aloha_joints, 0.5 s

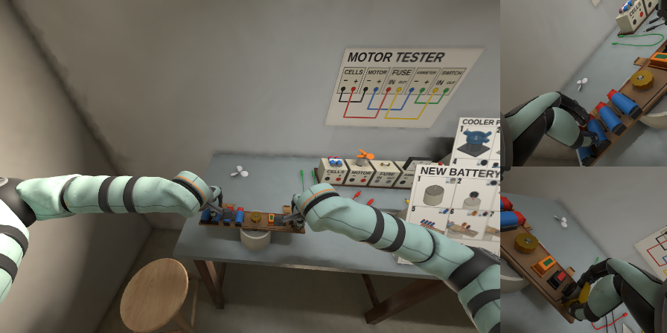R joints 56 40 -50 124 76 -127 118, 454 -98 949, 0 -2 -100, 100 -2 0, 35, tips 10 16 104, 19 56 104, 3 69 106. L joints 74 60 -71 127 74 -97 114, 459 137 957, 0 0 -100, -100 3 0, 22, tips 12 -22 105, 17 -57 106, 4 -56 105. Torso joints 259. Base. Camera 138 7 1397, 77 7 -64, 8 -100 -1
[1.286, 1.049, -1.234, 2.215, 1.290, -1.688, 1.994, 0.27, 0.012, -0.022, 0.105, 0.017, -0.057, 0.106, 0.004, -0.056, 0.105, 0.971, 0.704, -0.865, 2.161, 1.332, -2.219, 2.060, 0.43, 0.010, 0.016, 0.104, 0.019, 0.056, 0.104, 0.003, 0.069, 0.106, 0.259, 0.000, 0.000, 0.000]

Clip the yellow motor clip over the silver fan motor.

[1.281, 1.049, -1.236, 2.215, 1.282, -1.686, 1.993, 0.29, 0.011, -0.021, 0.104, 0.017, -0.057, 0.106, 0.004, -0.056, 0.105, 0.973, 0.702, -0.865, 2.155, 1.329, -2.217, 2.057, 0.68, 0.012, 0.006, 0.104, 0.017, 0.073, 0.105, 0.004, 0.073, 0.105, 0.259, 0.000, 0.000, 0.000]
